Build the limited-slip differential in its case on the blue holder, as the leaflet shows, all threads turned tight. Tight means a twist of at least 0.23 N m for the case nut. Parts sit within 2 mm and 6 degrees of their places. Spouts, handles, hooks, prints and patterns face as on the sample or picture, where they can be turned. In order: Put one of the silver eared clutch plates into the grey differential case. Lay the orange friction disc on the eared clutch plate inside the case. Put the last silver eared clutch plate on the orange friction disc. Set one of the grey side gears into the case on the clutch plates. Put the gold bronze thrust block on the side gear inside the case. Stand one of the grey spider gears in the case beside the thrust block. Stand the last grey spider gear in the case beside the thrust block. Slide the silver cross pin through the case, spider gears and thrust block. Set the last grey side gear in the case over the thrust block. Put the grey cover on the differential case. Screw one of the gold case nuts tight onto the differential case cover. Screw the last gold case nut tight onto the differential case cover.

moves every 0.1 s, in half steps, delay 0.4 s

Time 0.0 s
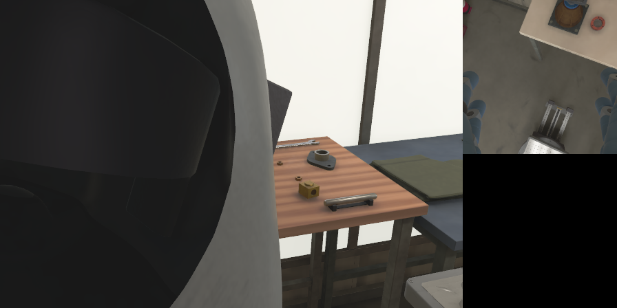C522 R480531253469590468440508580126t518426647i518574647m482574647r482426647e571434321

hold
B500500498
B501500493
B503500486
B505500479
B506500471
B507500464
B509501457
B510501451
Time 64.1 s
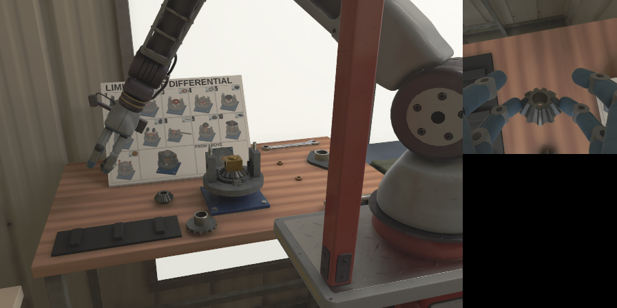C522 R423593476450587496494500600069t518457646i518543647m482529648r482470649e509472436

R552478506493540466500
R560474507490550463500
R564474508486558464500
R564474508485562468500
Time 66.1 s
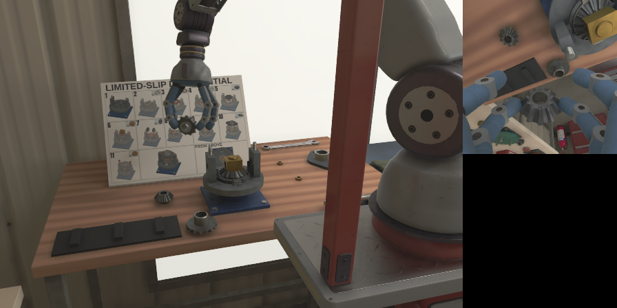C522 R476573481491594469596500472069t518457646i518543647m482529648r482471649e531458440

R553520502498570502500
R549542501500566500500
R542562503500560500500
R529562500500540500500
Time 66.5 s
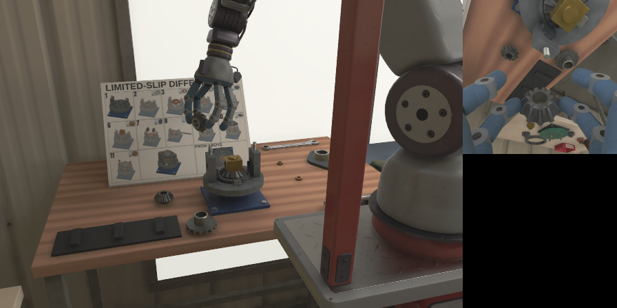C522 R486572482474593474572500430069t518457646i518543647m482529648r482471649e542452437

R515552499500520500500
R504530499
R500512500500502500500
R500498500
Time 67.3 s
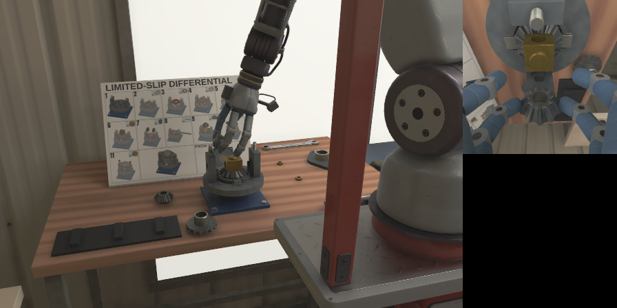C522 R497587482463593491523500403069t518457646i518543647m482529648r482470649e547451439

R500508500500500498500
R500514500
R500518500
R502522500
R502520500
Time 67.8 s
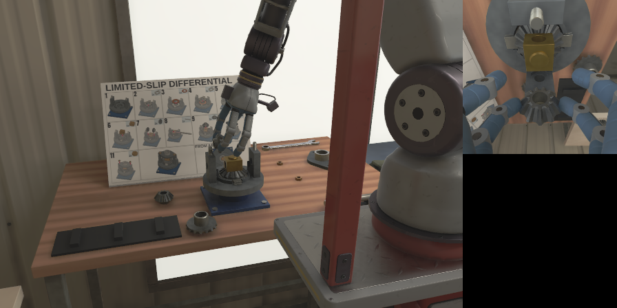C522 R497587483463593491523500403069t518457646i518543647m482529648r482470649e546452439

R500518500
R498516500
R500514500
R500510500
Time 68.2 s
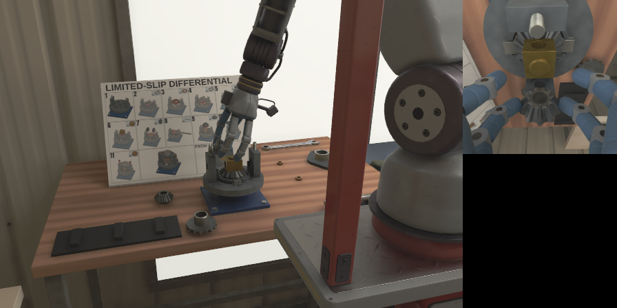C522 R497591483464593491523499403069t518457646i518543647m482529648r482470649e545453441

hold
hold
hold
R500506500
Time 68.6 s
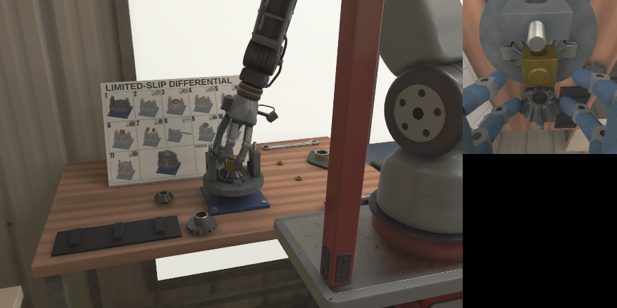C522 R497594483464593491523499403069t518457646i518543647m482529648r482470649e544455444

R500512500
R500518500
R500518500
R500518500
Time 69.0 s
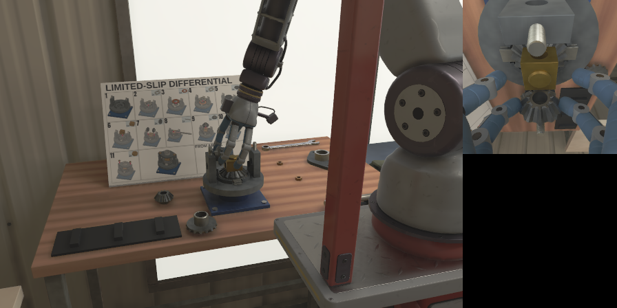C522 R497595483464593491523500403069t518457646i518543647m482529648r482470649e544456444

R500516500
R500514500
R500510500
R500504500
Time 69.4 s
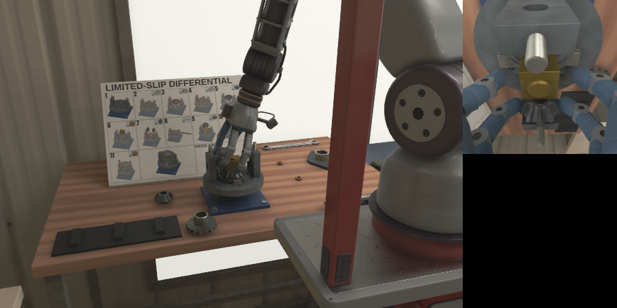C522 R497599483464593491523499403069t518457646i518543647m482529648r482470649e543457446

hold
hold
Rm500513500r500487500
Rm500514500r500486500
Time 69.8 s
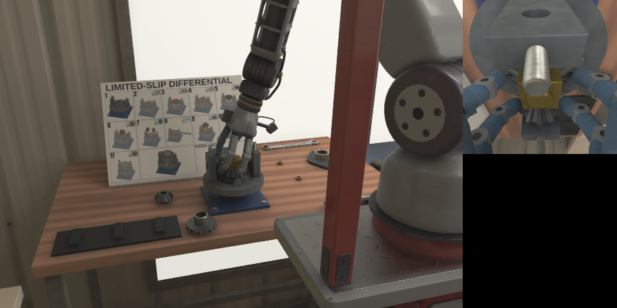C522 R497601483464593491523499403069t518457646i518543647m482529648r482470649e542459448

Rm500515501r500485501
R500502500m500508499r500492499
Rm500501498r500499498
Rm500498498
Rr500503499
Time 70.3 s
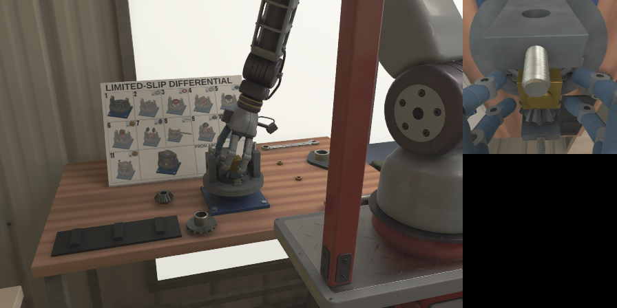C522 R497601483464593491523499403069t518457646i518543647m482539648r482461649e542459448

hold
Rm500499500
hold
Rr500500499
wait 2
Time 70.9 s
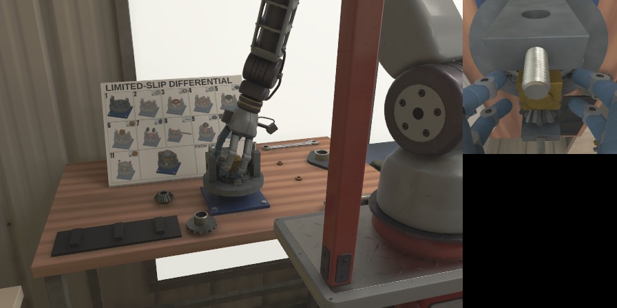C522 R497601483464593491523499403069t518457646i518543647m482541647r482459647e541459448

R500480500m500502500r500498500
R500460500502498500500
R496440499504484501500
R492438500506468499500
R485446501508450500500
R483464502510438500500
R481480502510432500500
R482484500510432500500
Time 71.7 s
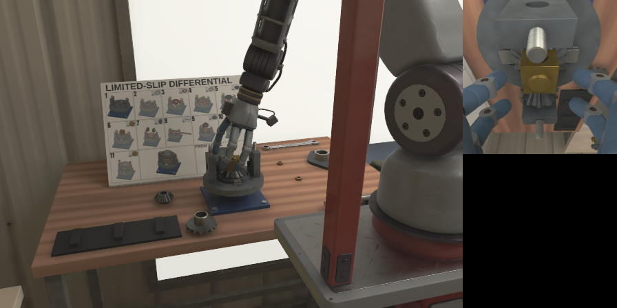C522 R497595483464593491527501404069t518457646i518543647m482542647r482458647e544456444

R482488500508432502500
R482492500508432502500
R483494502507430504500
R482494500507430504500
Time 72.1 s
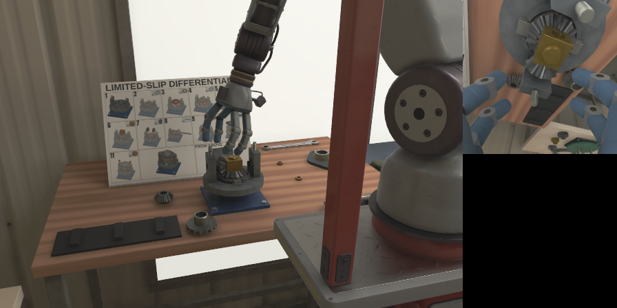C522 R494586483469594484562507422069t518457646i518543647m482543647r482458647e543454441

R484496500505430503500
R482498500505432503500
R483498502503432503500
R482498500501432504500
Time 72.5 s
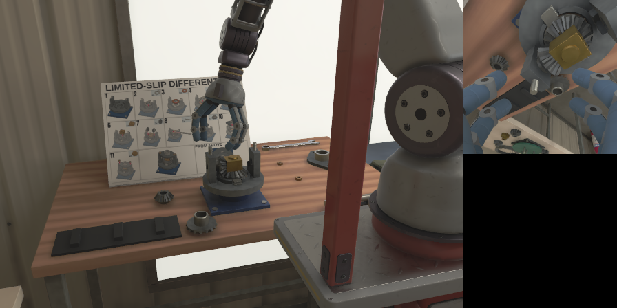C522 R490584482478595477591512460069t518457646i518543647m482543647r482458647e540456442

R482498500501432504500
R482498500501430504500
R482500500499430504500
R482500500497430503500
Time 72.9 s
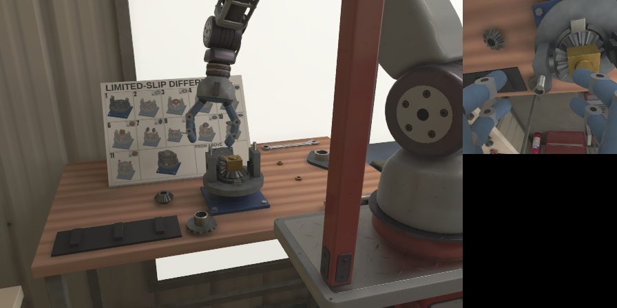C522 R487584482488595472599515508069t518457646i518543647m482543647r482458647e535459443

R482500498497432503500
R482500498497432503500
R482500498495432503500
R482500500493430503500
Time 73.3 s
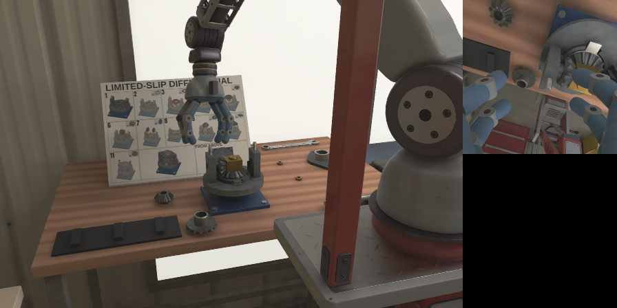C522 R484583482500595469583518553069t518457646i518543647m482543647r482458647e529463444

R482500500491430502500
R482502500491432502500
R480502498491432502500
R482502498490432500500
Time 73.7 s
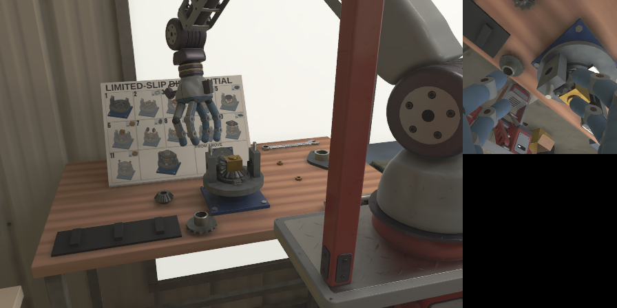C522 R481583482513594469548521585069t518457646i518543647m482543647r482458647e523467444

R480504498488432499500
R482504498488432497500
R482504498486432497500
R482504500486432497500
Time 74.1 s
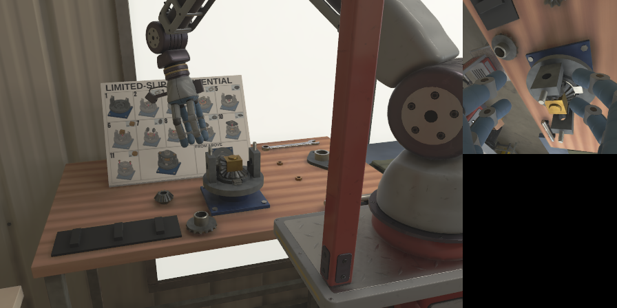C522 R477583482525593473503527596069t518457646i518543647m482543647r482458647e517471444

R482506498485432494500
R480504498485432494500
R482504496483434492500
R482506498481434492500
